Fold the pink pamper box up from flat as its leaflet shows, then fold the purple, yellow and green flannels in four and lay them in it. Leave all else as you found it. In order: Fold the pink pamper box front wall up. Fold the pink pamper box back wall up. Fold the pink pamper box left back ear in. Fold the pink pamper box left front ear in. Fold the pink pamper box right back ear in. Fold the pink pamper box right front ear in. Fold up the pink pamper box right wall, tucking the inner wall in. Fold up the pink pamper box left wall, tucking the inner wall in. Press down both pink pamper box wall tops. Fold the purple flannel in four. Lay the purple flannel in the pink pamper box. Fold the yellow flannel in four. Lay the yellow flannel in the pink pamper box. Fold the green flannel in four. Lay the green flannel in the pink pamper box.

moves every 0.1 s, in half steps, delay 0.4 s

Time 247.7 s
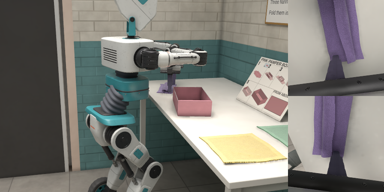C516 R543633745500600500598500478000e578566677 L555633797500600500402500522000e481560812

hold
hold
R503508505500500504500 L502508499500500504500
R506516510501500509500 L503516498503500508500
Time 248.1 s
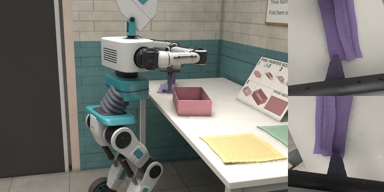C516 R543631745500600500598500479000e578564677 L555631797500600500402500522000e481559812

R505518508 L503516498503500508500
R499512503501500502512 L500512500501500502514
R494506501 L492506503
R489504502500500500522 L486504504500500500526
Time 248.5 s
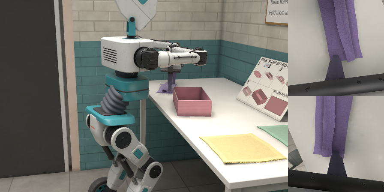C516 R544632745498600500598503479000e578565677 L555632797498600500402498521000e482560811

R488502503499500498500 L486502504499500498500e486496509
R489502502498500497517e495492510 L488502503498500497512e479494511
R488504503e495494510 L486504504
R488504503501500497511e495496510 L486504504500500500512
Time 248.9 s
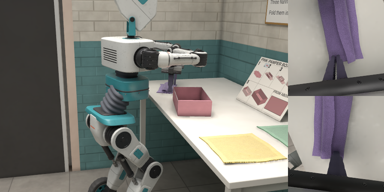C516 R544634746496600501598504479006e578567677 L554634797496600501402496522016e484561810

R487504501 L485504502500500500500
R487502501500500500512 L485502502499500498513
R485502502 L484502505
R488504503499500498510 L486504504500500500512
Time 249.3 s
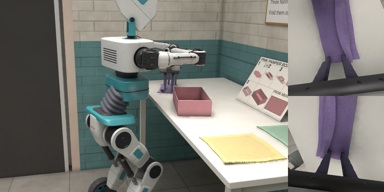C516 R541634747497600500598503479042e577566679 L552634797498600501402498522047e480560812

R488504503 L486504504
R488504503500500500510 L486502504500500500512
R487504501 L486502504
R488502500 L488502503
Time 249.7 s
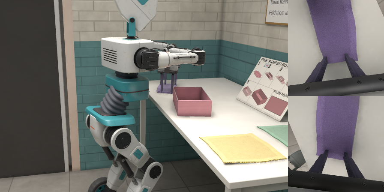C516 R538634747498600501598502479064e576566681 L549634798499600500402499522072e476560814

R491502501 L492502503
R496504500
hold
hold
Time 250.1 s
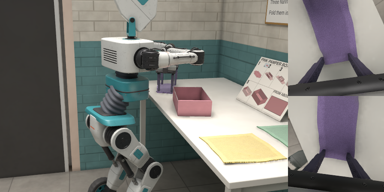C516 R536634748499600501598501479075e575565683 L546634799499600500402499522086e474560815

R497490499 L500488500
R498474501 L500474500
R500462500 L500460500
R502454499500498500503 L499454498500498500492
R511458498499486498500 L490458495499486498500e488476503
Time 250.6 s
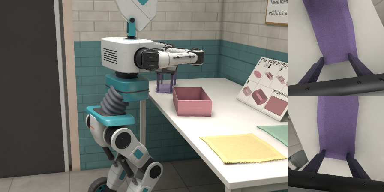C516 R535633748499600501598501479075e574565683 L545634799499600500402499522086e473560816

R519468500501472497500 L478468491497472499491
R524478504502468499500 L472476489497466499500
R529484508502466499497 L472484489497466499500
R528486511502466499500 L473486491497466499500
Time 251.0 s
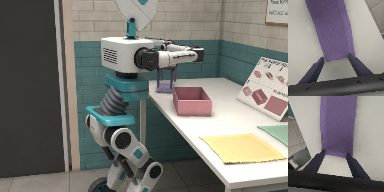C516 R535626748499600501598501479075e574562683 L545626799499600500402499521086e472557816

R526486512502466499495 L474486488498466501496
R525486513503466501500 L474486485498466501500
R524488516503468501495 L476488484497466499500
R522490517502468499500 L479490485497468499500
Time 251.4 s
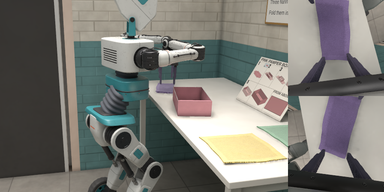C516 R540620749500600501600500503078e575559682 L539620797500600499400500497077e467554817

R519492519502466499500 L480492484498468501497e485492502
R516494518503466501500 L481494481498466501500e487490501
R516496518503466501496 L483496480497466499500e485494502
R514496519501466502500 L486494481497466499500e485494502
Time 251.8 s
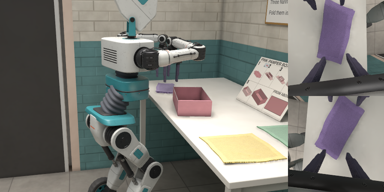C516 R546617752499600503596500528072e575559681 L534617793501600498404501471073e461553819

R513494520501466502500 L487494480497466499497
R511494521503466501500 L489496479497468499500
R509494522503466501497 L492496479499468498500
R505500523503466501500e489494516 L492500479499466498500
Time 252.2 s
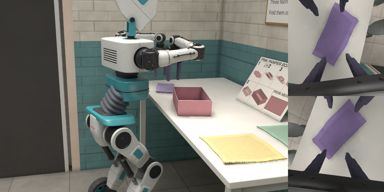C516 R550616756498600504585500552068e574558683 L530616789503600497415500448070e458552819

R504504521503468501500 L494504480497466499496
R503506519503468501500 L496506479497466499500
R501508521500466500497 L498506478499466498500
R501506521500466500500 L499506479499468498500
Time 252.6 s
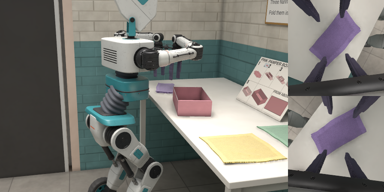C516 R552615761495600504569501573065e572558686 L527615785505600496431501428067e456551819

R498504520501466502500 L500506481499468498497
R497506518501466502500 L503506482499466498500
R496506517503470501500 L504504483499468498500
R497502511503482501500 L503502489500480500500
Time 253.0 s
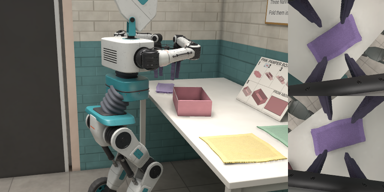C516 R553616765493600503548500588062e569558690 L526616780507600497453500412063e456551819

R500500504500494500497
R500500500500500500497
R498500501500500500497
hold
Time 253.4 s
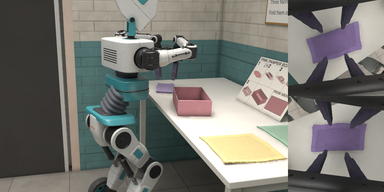C516 R552617770491600502523500597062e566560694 L527617776509600498478500402060e459551819

hold
hold
R492524503500498500500 L502526499500498500500e501506502
R485548507500494500500 L502550499500494500500e504514502
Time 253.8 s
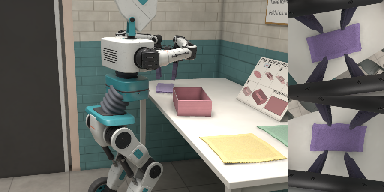C516 R552617770491600502521500598059e565559695 L527617776508600499479501402060e459550819

R484558508500492500500 L502556499500492500500e504518502
R486554509500494500500 L501552497500494500500e504520502
R492544505500496500500 L499544498500496500500e504520502
R498534501 L500534500e499512503
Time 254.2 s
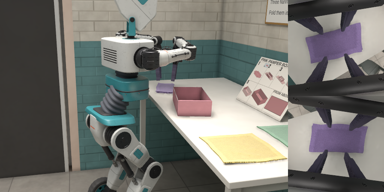C516 R550622771491600501519500598059e565562695 L527622776508600499481501402060e459552819

R500524500 L500524500
R500516500 L502516499
R500508500
hold
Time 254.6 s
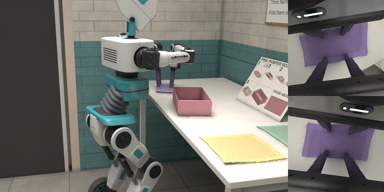C516 R548632772491600501516501599059e563567697 L527632775508600499484500401060e461556819

R502506499
hold
R502506499500500500497 L500504500498500501496
hold
hold
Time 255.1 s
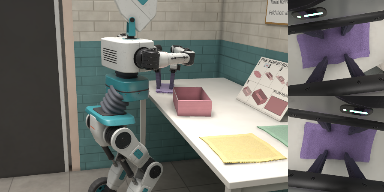C516 R548634772491600501516500599059e563568697 L527634775509600499484501401060e461556819

L500502500500500500500
R502504499500500500496 L500504500500500500496
hold
R500506500
hold
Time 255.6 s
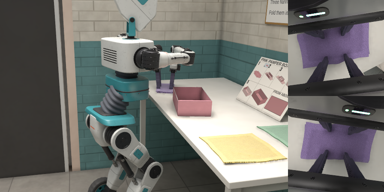C516 R548634772491600501516500599056e563568696 L527634775508600499484500401056e461557819

hold
hold
hold
hold
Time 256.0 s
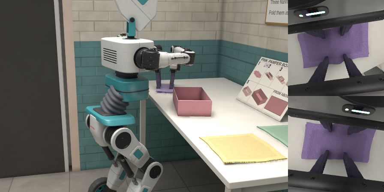C516 R548634772491600501516500599052e564568696 L527634775509600499484500401052e461557819

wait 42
R500506500500500500496 L500504500500500500496
R500504500
hold
hold
hold
hold
hold
hold
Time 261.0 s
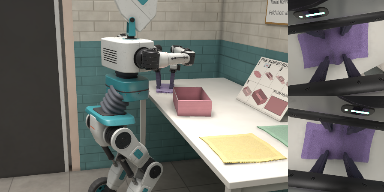C516 R548634772491600501516500599048e564568696 L527634775509600499484501401048e461557819

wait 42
R501504502500500500496 L498504501498500501496
hold
R500506500
hold
hold
hold
hold
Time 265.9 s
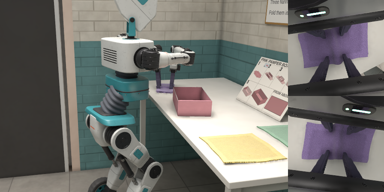C516 R548634772491600501516500599048e563568696 L527634775509600499484500401044e460557819

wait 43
R502504499500500500496 L500504500500500500495
hold
hold
hold
hold
hold
hold
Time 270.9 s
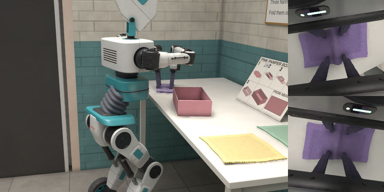C516 R548634772491600502516500599044e564568696 L527634775509600499484500401040e460557819

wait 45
R501504502500500500490 L498504501498500501490
hold
hold
L500504500501500502500
R500506500500500500497
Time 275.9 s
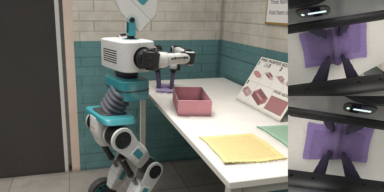C516 R548634772491600502516500599041e564568696 L527634775509600499484500401040e460557819

hold
R500504500500500500491 L500504500500500500490
hold
R502504499500500500490 L498502501498500501490
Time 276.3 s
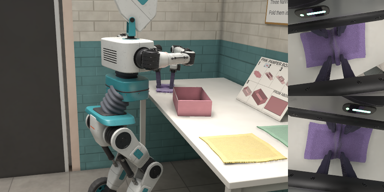C516 R548634772491600502516500599029e564568696 L527634775509600499484500401030e461557819

R502504499500500500490 L498502501498500501490
R503502501500500500494 L498504501500500500493
R503502501500500500494 L498502501500500500493
L497504499499500503495
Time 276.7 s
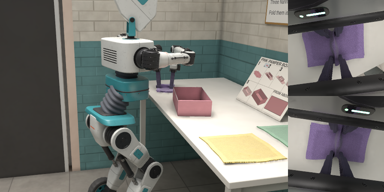C516 R548634772491600502516500599013e564568696 L527634775509600499484501401014e461557819

L497506499499500503495
L497508499498500501495
hold
hold
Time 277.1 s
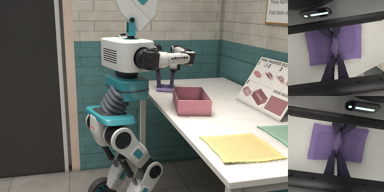C516 R548633772491600502516500599008e564568696 L527633775509600499485500401009e460556819

R502492499 L497496499
R502478499 L497482499
R503464501e501470502 L497466499501500502500
R502452499e499468506 L497454499
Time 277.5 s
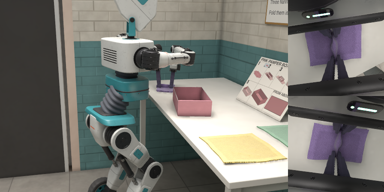C516 R548633772491600502516500599008e564568696 L527633775510600499485500401009e460556819

R502444499e497472502 L497446499
R503442501e497466502 L500442500
R502442499e494466506 L498442501
R502440496499502498500 L500440500500502500500
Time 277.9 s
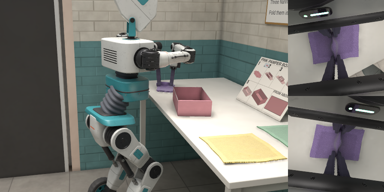C516 R548628772491600502516500599008e564565696 L527628775509600499484500401009e460555819

R510440482499514498500 L508440495500514500500
R516442466500526500500 L518442487501526502500e524470490
R523446455500532500500 L527446479501532502500e535468485
R526448448498534501500 L532450473500534500500
